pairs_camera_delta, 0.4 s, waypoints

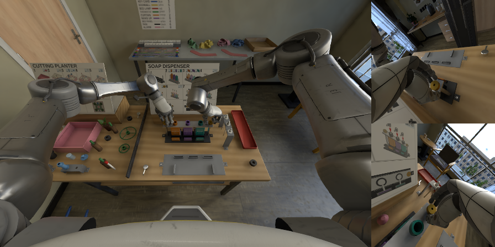R 144 -10 716, 0 64 77, 95 -24 20, 32, tips 15 27 134, 26 75 135, 7 75 136, -11 44 71. L -119 -9 716, 0 63 77, -74 -52 42, 32, tips 15 -26 134, 26 -75 136, 7 -75 136, -11 -44 71. Base. Head 0 50. Camera 687, 0 -64 -77

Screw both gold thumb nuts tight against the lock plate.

R: position x=-1 y=+0 z=-1 rotation rx=-0.1 ry=+1.3 rz=+1.5 grip=-9 thumb thumb_x=+0 thumb_y=+3 thumb_z=+1 index index_x=+0 index_y=-5 index_z=+0 middle middle_x=+0 middle_y=-7 middle_z=+0 ring ring_x=+0 ring_y=+0 ring_z=+0 | L: position x=+0 y=+0 z=-1 rotation rx=+0.0 ry=+1.4 rz=+1.5 grip=-12 thumb thumb_x=+1 thumb_y=-5 thumb_z=+0 index index_x=+0 index_y=+8 index_z=+0 middle middle_x=+0 middle_y=+7 middle_z=+0 ring ring_x=+0 ring_y=+0 ring_z=+0 | base forward=+0 left=+0 turn_left=+0.0 | head pan=+0.1 tilt=+0.0
